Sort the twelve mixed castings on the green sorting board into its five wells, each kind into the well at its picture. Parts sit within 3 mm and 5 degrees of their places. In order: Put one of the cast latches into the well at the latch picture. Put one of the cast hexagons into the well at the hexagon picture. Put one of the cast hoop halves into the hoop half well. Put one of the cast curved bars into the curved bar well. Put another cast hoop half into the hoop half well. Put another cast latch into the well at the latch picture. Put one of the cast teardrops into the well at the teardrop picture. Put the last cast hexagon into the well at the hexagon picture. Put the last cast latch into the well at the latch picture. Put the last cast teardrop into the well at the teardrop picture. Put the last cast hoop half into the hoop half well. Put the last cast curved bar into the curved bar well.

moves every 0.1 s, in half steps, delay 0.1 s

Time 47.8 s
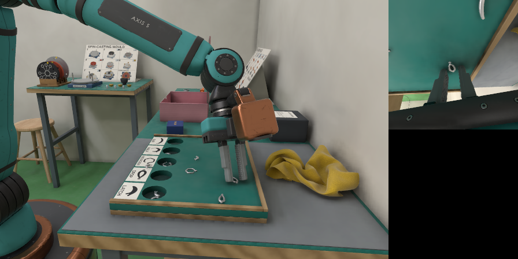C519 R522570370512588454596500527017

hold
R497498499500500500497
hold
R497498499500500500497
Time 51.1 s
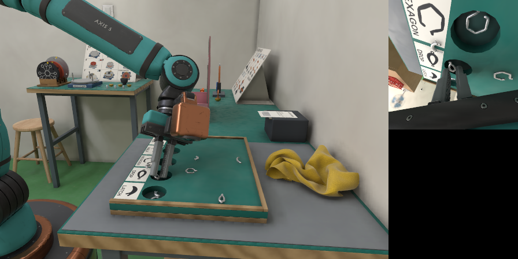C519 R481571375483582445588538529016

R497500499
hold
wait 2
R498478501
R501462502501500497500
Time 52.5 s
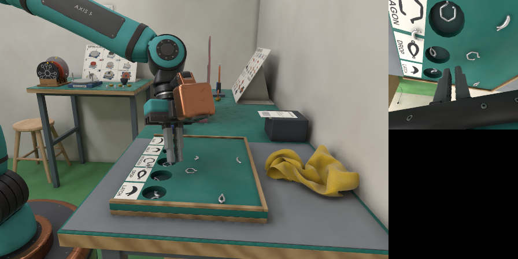C519 R493564379515589457589506545008

R523500508504490491500
hold
hold
hold
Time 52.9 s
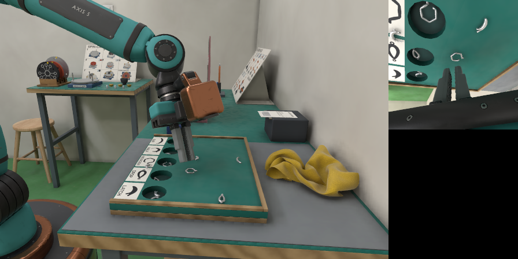C519 R497564380522589461587500550008

R499510498
R501524497
R501532497
R500532500
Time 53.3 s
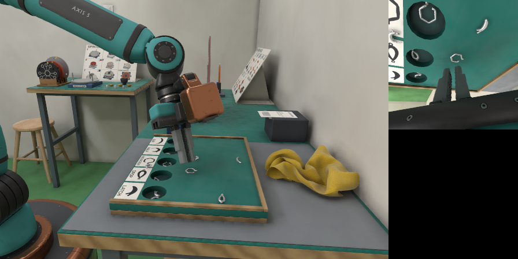C519 R497566380522589461587500550008

R498522501
R498514501
hold
hold
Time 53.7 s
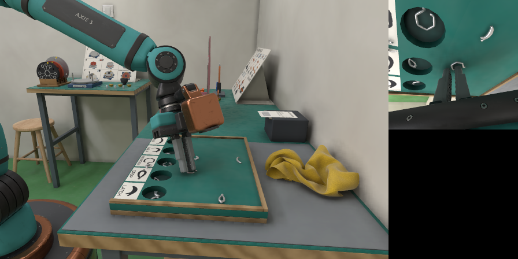C519 R497570380522589461587500550008

hold
R498498501500500500497
hold
hold
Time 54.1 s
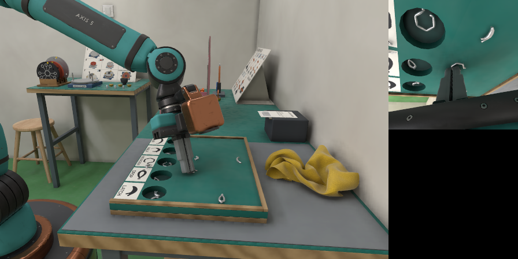C519 R497570380522589461587500550002

hold
R497494499
R497484499
R496474502
R492466506
R490470507
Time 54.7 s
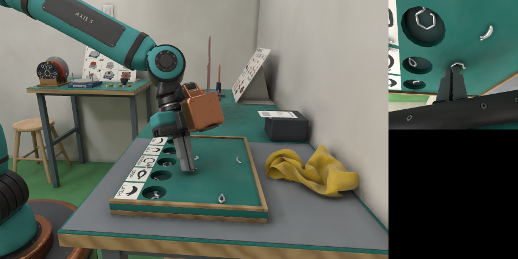C519 R497568380522589461587500550002

R492480506
hold
hold
hold
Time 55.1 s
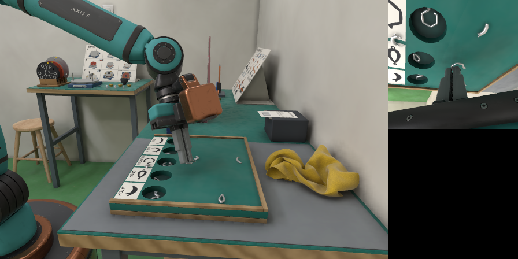C519 R496565381522589461587500550002

R482494514
R466492530500498500500
R444494553
R433502565500496500500
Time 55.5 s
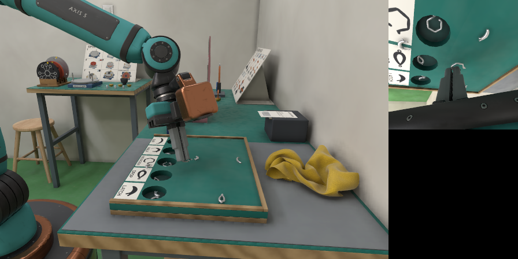C519 R492564385523589461586500550002

R436510564
R450516550
R470522529502498499500
R485526515
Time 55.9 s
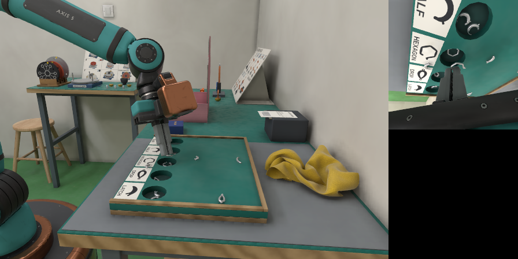C519 R483567394523589461586500552002

R493526504
R496522500
R497518499
R498514501
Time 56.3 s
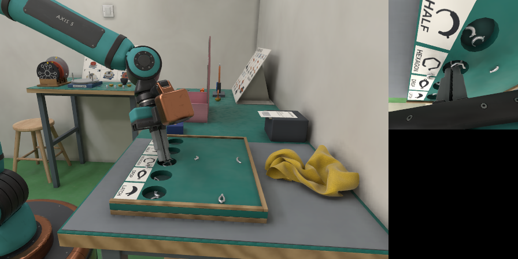C519 R483571394524589462585500552002

hold
R500502500500500500506
R499500498
hold
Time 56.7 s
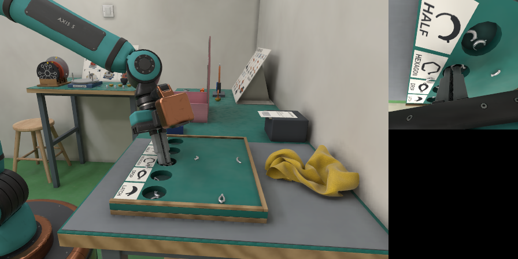C519 R483572394524589462585500552006

hold
R498498501
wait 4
R497480499
R500464500500502500500
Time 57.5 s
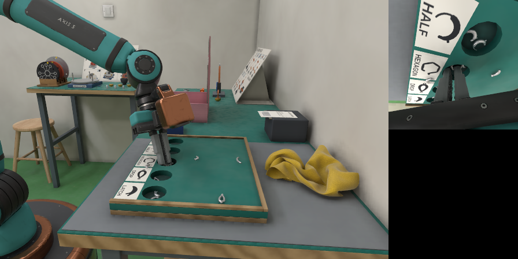C519 R483572394524589462585500552006

R508456502498512501500
R521462505497522499500
R538468507497534499500
R549472508496540497507
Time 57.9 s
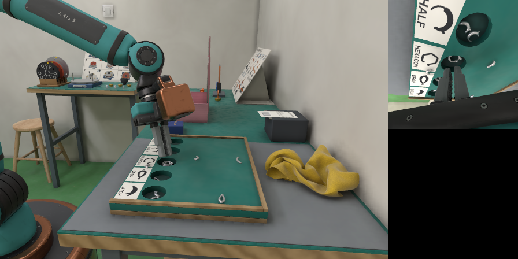C519 R485566395521589459589500546006

R558476510496544497500
R560484511496546500500
R558492510496546500500
R555498509496544500500
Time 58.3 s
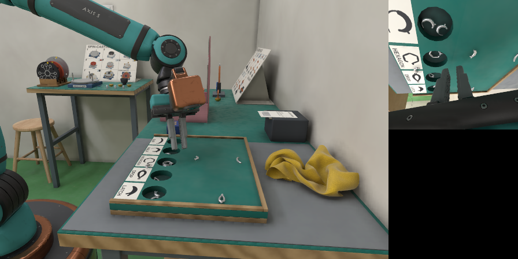C519 R494563396511588454598500522013

R543502509496540500500
R532502505497534499500
R518502504497522499500
hold
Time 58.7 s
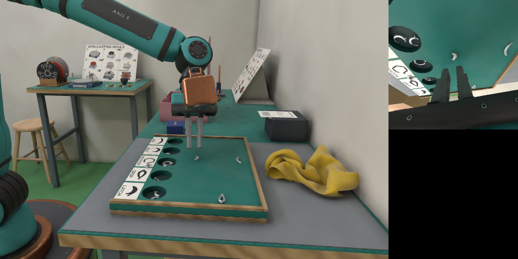C519 R502564398500587451600500500013

hold
hold
hold
R498510496500502500500
R498522496500504500500
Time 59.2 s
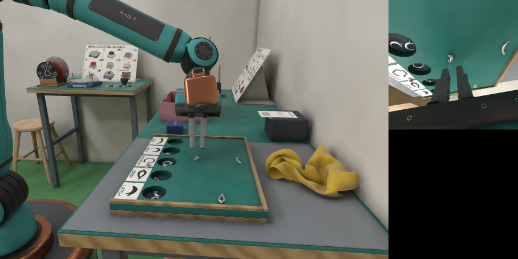C519 R502564398499587450600500497013

R498530496
R499530498500504500500
R497522499
R497514499
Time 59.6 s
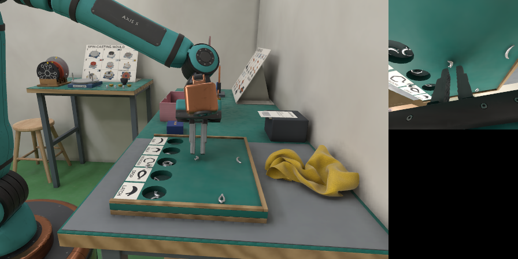C519 R502569398497587450600500495013

hold
hold
hold
R497498499502500499497
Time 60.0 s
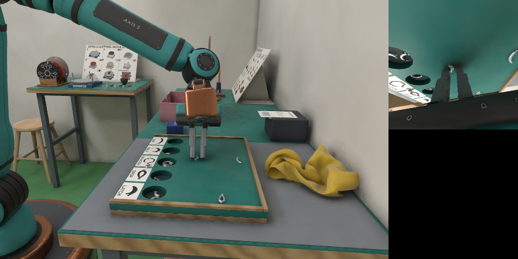C519 R502570398497587450600500495013

R497498499500500500496
hold
R497498499500500500497
hold
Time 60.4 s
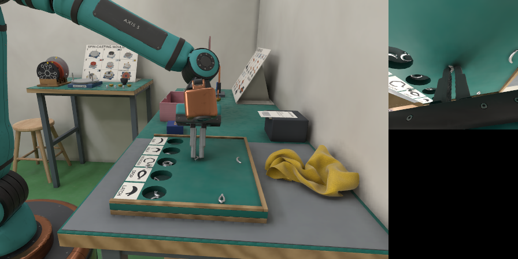C519 R502570398497587450600500495004

hold
R497494499
R497484499
R497474495
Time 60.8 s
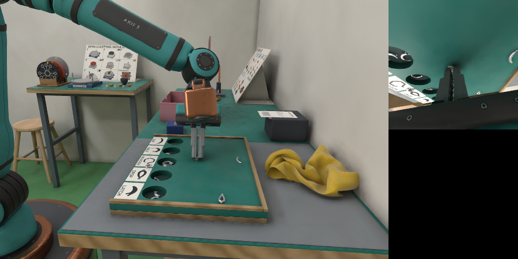C519 R502570398497587450600500495004

R494466492
R492470489
R494478492
hold
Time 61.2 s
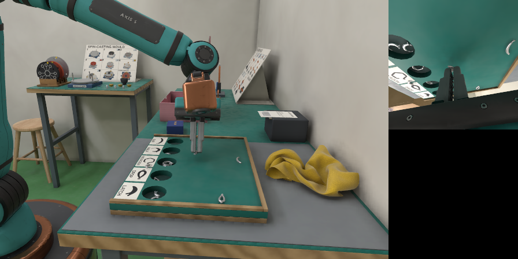C519 R501565396497587450600500495004

hold
hold
hold
R486494478
R472490456500502500500
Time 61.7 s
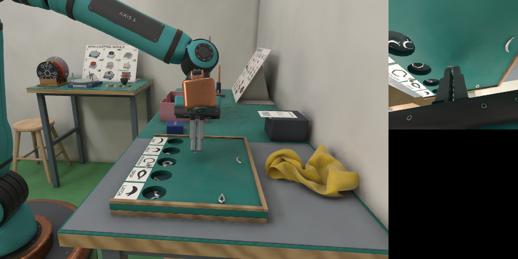C519 R501565396497587450600500495004

R451486426
R438484406500504500500
R431490392500504500500
R428498387500504500500
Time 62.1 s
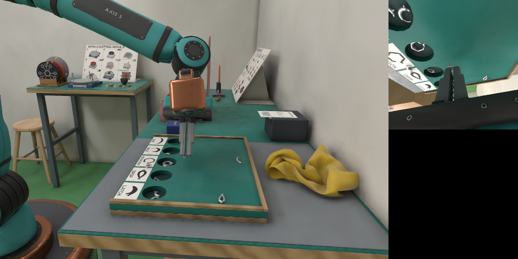C519 R493563382496587451600500493004

R431510392500504500500
R434516399
R445518418498504501500
R458518439498504501500
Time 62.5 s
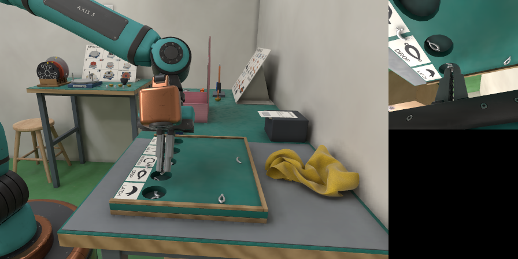C519 R483565365495587451600500491004

R474520464
R486522482
R494524494499502498500
R497522499
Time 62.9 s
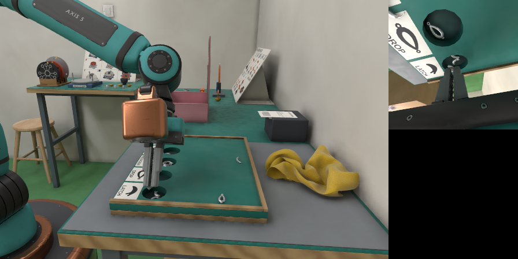C519 R479569360494587451599500489004

R498516501
R498510501
R498506501
R498502501500500500505
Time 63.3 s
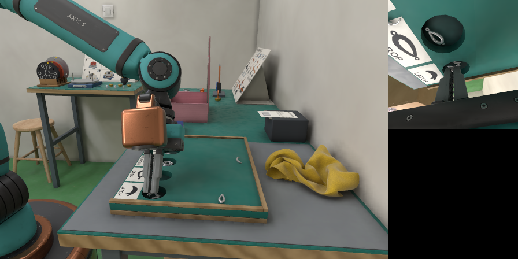C519 R479572360495587451599500489004

hold
hold
hold
hold
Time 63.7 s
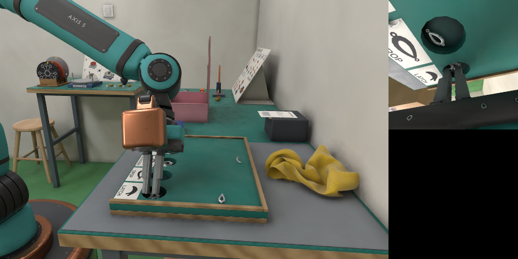C519 R479572361495587451599500489008

hold
R499482498
R504468498
R522458495500502500500
R548458488
R583462481503504501500
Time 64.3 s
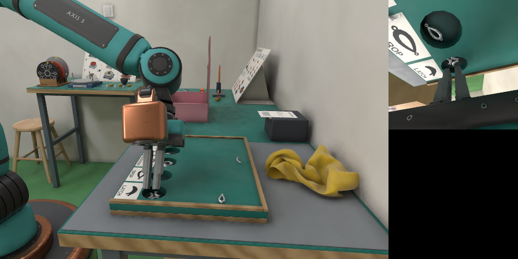C519 R481567360494587451599500488008

R610468473503506501512
R627480470504506500500
R629494469504506498500
R608502474
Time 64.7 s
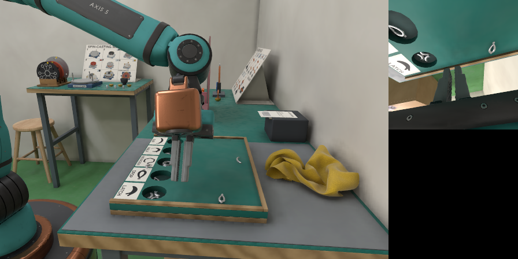C519 R499563356492588453599501485008

R580506480502504499500
R544504490
R520500496
hold
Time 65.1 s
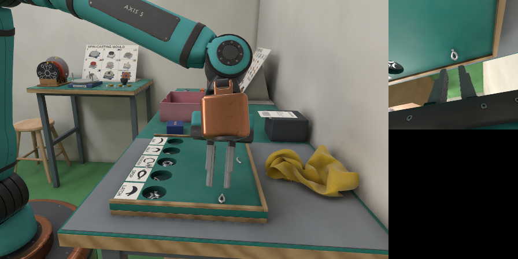C519 R512564353491588454599501483020

hold
hold
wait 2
R497510499
R497522499499498498500
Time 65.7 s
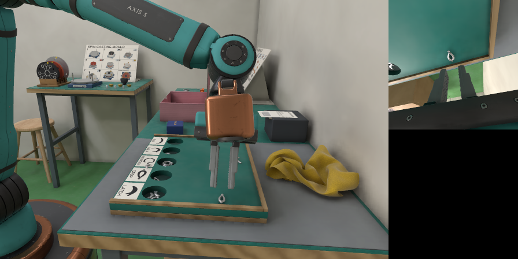C519 R513564353492588454599500483020

R497532499
R497530499
R498522501
R500512500
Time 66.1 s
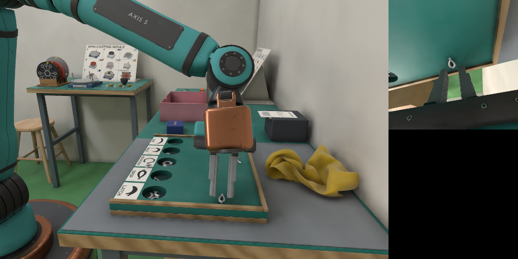C519 R513569353493588453599500484020

hold
hold
R497500499500500500497
R497498499500500500496
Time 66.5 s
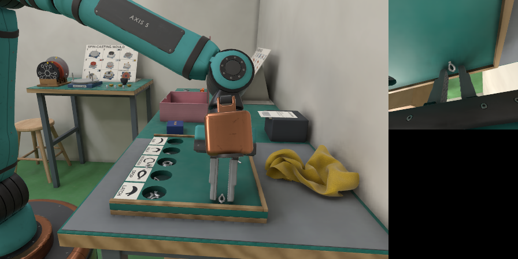C519 R513570353493588453599500484017

R497498499500500500497
hold
R498498501500500500497
hold
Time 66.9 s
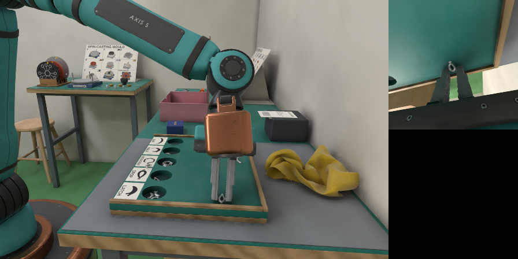C519 R513570353493588453599500484011

R498498501500500500497
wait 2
R497490499
R497480499
R493470504
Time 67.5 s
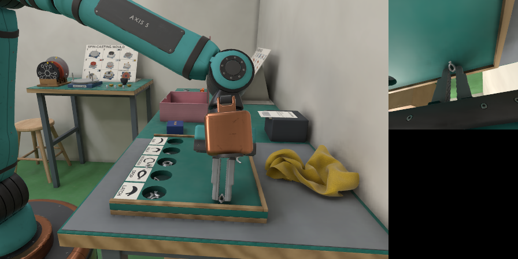C519 R513570353492588453599500484011

R489466506
R490472507
hold
hold
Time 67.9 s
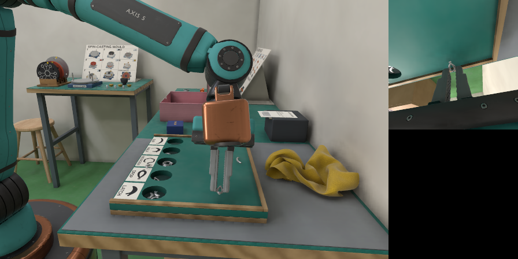C519 R511565354493588453599500484011

hold
R482494512501494497500
R465490528500490496500
R440486548500486491500
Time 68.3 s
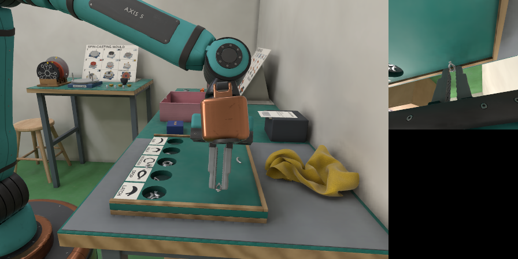C519 R510565355494588453599499486011

R423484564500484491500
R413490571499482489500
R410498573500482491500
R413508571500482491500
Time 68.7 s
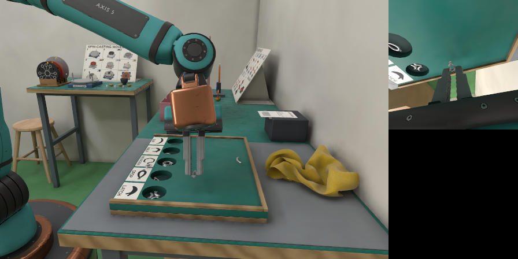C519 R497563366504588453600494496011

R420514566502482490500
R432516555502484490500
R447516542502486490500
R468518524501488493500
